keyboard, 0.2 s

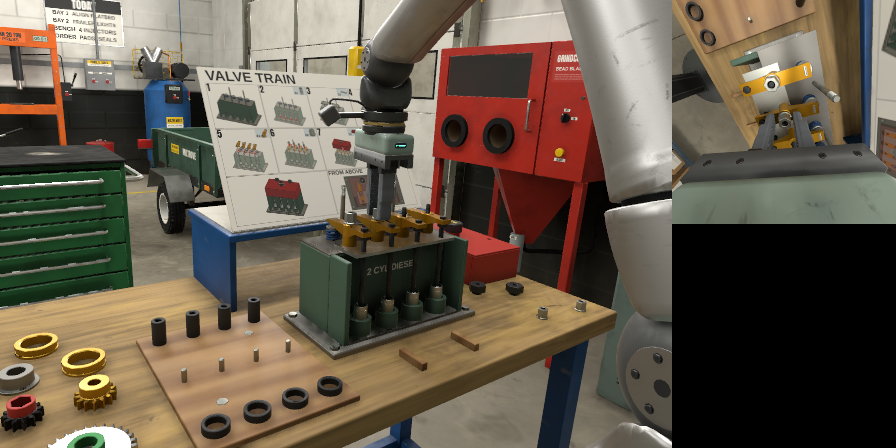R 74 178 764, 0 100 1, -37 -1 93, 26. Base. Camera 366, 1 26 97, 100 -4 0

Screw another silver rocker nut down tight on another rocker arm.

> q23
